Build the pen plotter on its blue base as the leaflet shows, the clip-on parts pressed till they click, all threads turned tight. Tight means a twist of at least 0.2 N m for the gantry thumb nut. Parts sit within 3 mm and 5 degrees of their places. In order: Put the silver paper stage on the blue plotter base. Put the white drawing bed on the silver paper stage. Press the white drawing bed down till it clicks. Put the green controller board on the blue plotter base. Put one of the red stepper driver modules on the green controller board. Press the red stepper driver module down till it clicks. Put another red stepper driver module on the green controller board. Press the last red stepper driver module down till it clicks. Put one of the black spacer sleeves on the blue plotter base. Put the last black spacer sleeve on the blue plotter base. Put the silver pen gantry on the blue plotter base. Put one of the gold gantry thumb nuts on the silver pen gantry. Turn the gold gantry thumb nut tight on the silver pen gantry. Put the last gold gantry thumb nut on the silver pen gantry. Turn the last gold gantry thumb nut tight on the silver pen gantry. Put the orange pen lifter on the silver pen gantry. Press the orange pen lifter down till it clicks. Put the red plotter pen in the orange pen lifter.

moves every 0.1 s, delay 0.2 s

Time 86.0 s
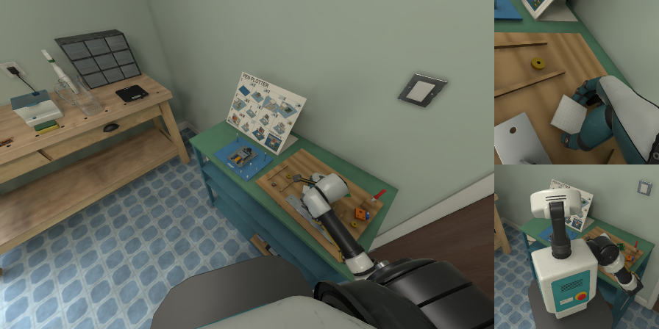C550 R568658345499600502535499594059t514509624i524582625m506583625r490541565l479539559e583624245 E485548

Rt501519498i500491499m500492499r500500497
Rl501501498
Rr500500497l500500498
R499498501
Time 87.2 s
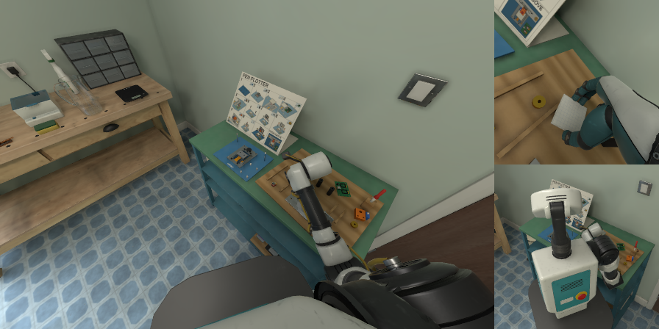C550 R560648360499600502551499586053t514513624i524580625m507581625r490542557l479540552e559631265 E485548

R472481545500515500500
R473482543500515500500
R474482541501514499500
R478484535501512499500
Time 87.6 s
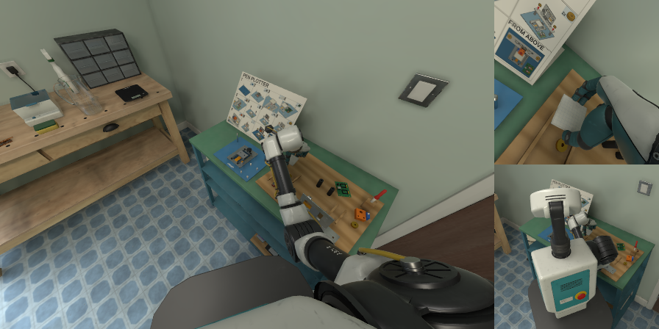C550 R549641380499600501569500572053t514513624i524580625m507581625r490542556l478541551e537623287 E485548

R484489525501509500500
R491493514501506500500
R496495505
hold
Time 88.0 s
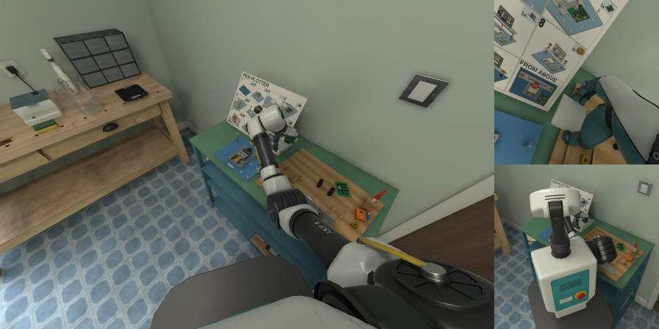C550 R540636395500600501581499558053t514513624i524580625m507581625r490542556l478541551e526609302 E485548

hold
hold
B500501501
B501506511
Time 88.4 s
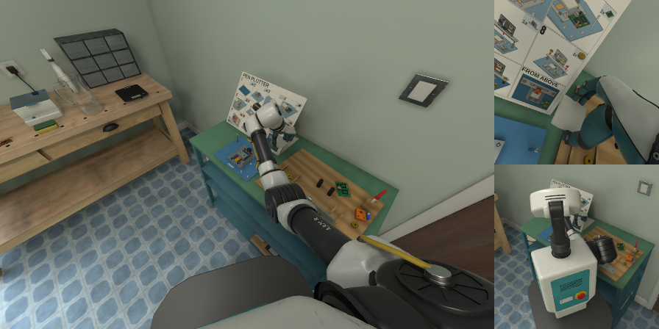C550 R539635397500600502583499556053t514513624i524580625m507581625r490542556l478541551e525607304 E485548

B503515528
B505523543
B506526550
B506525546
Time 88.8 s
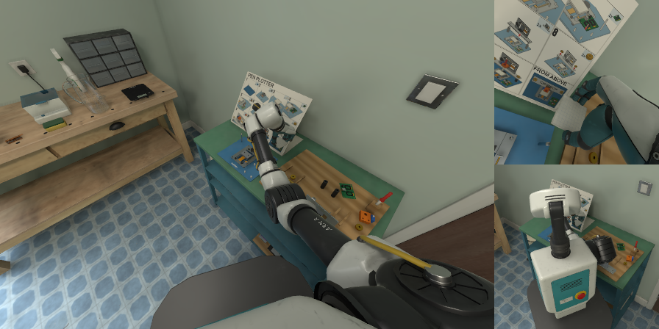C550 R538635397500600502582499557053t514513624i524580625m507581625r490542556l478541551e523607304 E485548

B504517532
B501508515
hold
hold
